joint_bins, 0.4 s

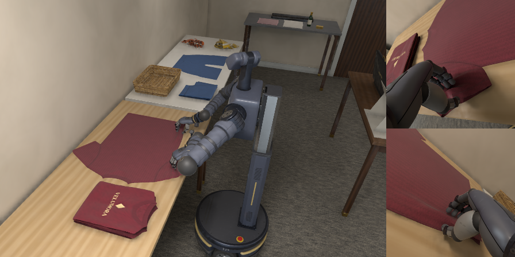R joints 32 46 -77 128 -13 -80 85, 445 -141 22, 31 -1 -95, 95 -3 31, 27, tips 15 27 124, 21 69 126, 4 68 125, -13 69 122, -28 71 109. L joints 55 56 -99 140 14 -97 113, 355 208 32, 0 0 -100, -92 -39 0, 28, tips 15 -25 124, 21 -68 126, 4 -68 126, -12 -69 122, -28 -71 109. Torso joints 699. Base. Camera -35 1577 1254, 18 -81 -56, -97 -25 4

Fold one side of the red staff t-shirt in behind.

124 129 127 132 124 125 129 78 128 128 128 128 128 128 128 128 128 128 128 128 128 128 128 128 128 128 128 128 128 128 75 128 128 128 128 128 128 128 128 128 128 128 128 128 128 128 128 128 128 128
